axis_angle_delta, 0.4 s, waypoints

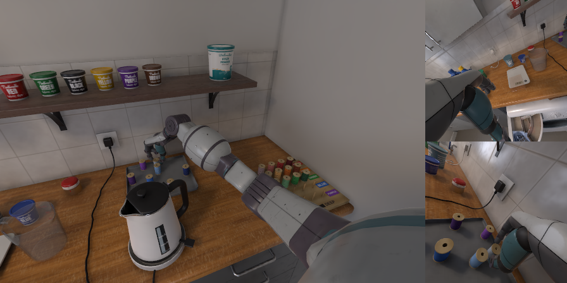R 890 -337 56, 9 4 -99, 91 41 10, 18, tips 21 31 153, 23 86 155, 9 54 93. L 447 455 326, 0 0 -100, -100 0 0, 119, tips 21 14 152, 30 -130 154, 6 -130 154. Base. Head -39 32. Camera 119 -57 631, 66 -54 -52, -64 -77 0

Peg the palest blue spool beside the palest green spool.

right position: 0.0 0.0 -0.3; rotation: -0.34 0.60 -0.72 0.2; gripper: 1.4; thumb: 0.0 0.4 0.0; index: 0.0 -0.5 0.0; middle: 0.0 0.0 0.0
left position: 0.0 0.0 0.0
base: 0.0 0.0 0.0
head: 0.3 0.0
